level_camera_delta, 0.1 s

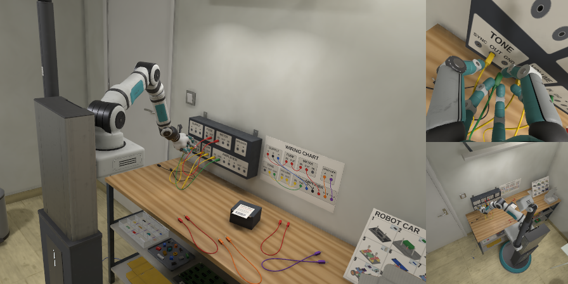R -71 754 1921, 55 65 53, 53 23 -82, 48, tips 0 -49 147, 27 -9 147, 21 30 147, 1 11 146, -6 -11 146. Base. Camera 1688, 3 34 94, 100 -9 0

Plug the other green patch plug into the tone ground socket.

R506500505495500505485t500499500i500500500m500500500r498487495l505512495 B500500500
